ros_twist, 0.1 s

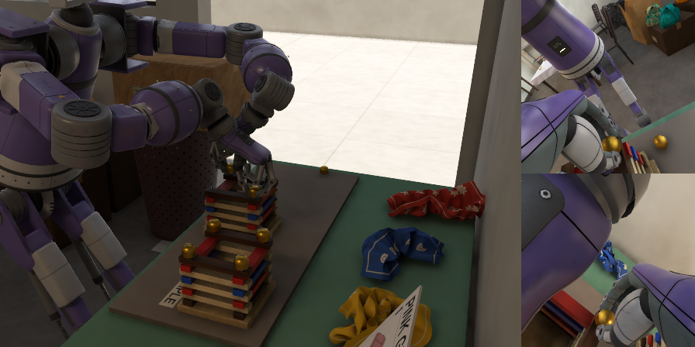R 514 -24 141, 1 0 -100, 99 10 1, 17, tips 15 32 124, 23 64 125, 5 64 124, -11 43 56. L 417 76 141, 0 0 -100, 99 11 0, 18, tips 16 -31 124, 24 -64 125, 7 -63 125, -10 -43 55. Base. Camera 922 -1007 634, -34 85 -39, 93 37 1

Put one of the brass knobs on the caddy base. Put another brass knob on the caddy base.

right_twist: {linear: {x: -0.002, y: 0.000, z: 0.006}, angular: {x: 0.00, y: 0.00, z: 0.00}}
right_gripper: {position: 0.003}
right_thumb: {thumb_x: -0.010, thumb_y: -0.115, thumb_z: 0.040}
right_index: {index_x: 0.006, index_y: 0.065, index_z: 0.020}
right_middle: {middle_x: 0.000, middle_y: 0.045, middle_z: 0.011}
right_ring: {ring_x: 0.000, ring_y: 0.000, ring_z: 0.000}
left_twist: {linear: {x: 0.003, y: -0.002, z: 0.005}, angular: {x: 0.00, y: 0.00, z: 0.05}}
left_gripper: {position: 0.003}
left_thumb: {thumb_x: -0.011, thumb_y: 0.115, thumb_z: 0.040}
left_index: {index_x: 0.019, index_y: -0.065, index_z: 0.020}
left_middle: {middle_x: 0.009, middle_y: -0.050, middle_z: 0.020}
left_ring: {ring_x: 0.000, ring_y: 0.000, ring_z: 0.000}
cmd_vel: {linear: {x: 0.000, y: 0.000}, angular: {z: 0.00}}
